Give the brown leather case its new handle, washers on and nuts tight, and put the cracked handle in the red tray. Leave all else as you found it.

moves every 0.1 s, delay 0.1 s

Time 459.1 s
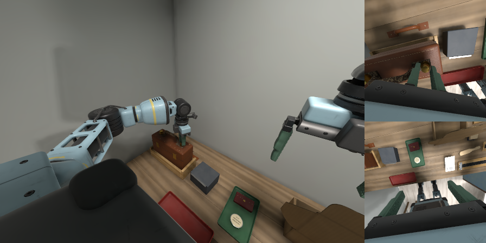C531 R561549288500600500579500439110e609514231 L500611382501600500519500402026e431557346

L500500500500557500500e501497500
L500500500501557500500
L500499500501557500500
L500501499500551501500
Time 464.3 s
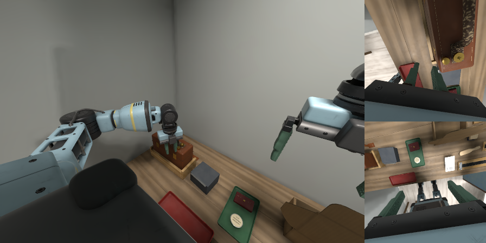C531 R561549288500600500579500439110e609514231 L487610367500600500598500521032e415557341

L515498517500552500500e519497508
L513500516500547500500
L509506512501537500500
L507508508501527500500
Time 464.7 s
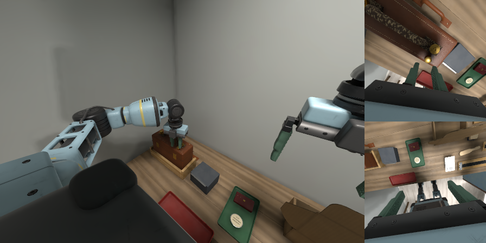C531 R561549288500600500579500439110e609514231 L492609373500600499590500456032e421556344

L503513503500514500500
L501516501500505500500
L500511500
L500503500
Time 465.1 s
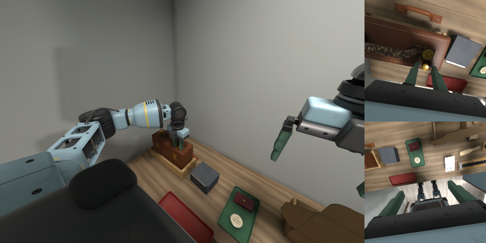C531 R561549288500600500579500439110e609514231 L494614376500600500576500435032e424558344

hold
hold
L500500500500499500468
hold
hold
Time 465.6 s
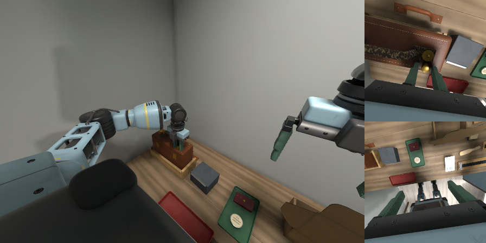C531 R561549288500600500579500439110e609514231 L494615376500600500576500435031e424558344

hold
L499498500
L499489498500502500500
L496482495500504500500
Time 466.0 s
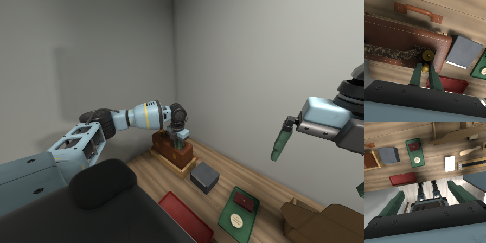C531 R561549288500600500579500439110e609514231 L494614375500600500576500435019e423558344

L487488484500507500500
L477502472500511500500
L471520465500514500500
L470534464500516500500
